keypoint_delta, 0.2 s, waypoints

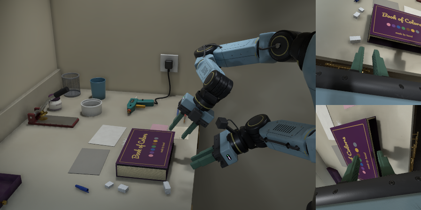R 74 544 1015, -55 83 9, 82 56 -12, 40. L 116 558 851, -81 57 12, 15 0 99, 20. Camera 638, 0 41 91, 100 -1 0

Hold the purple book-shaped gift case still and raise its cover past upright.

R494512501501501499502501501 L475517506500501499500502499
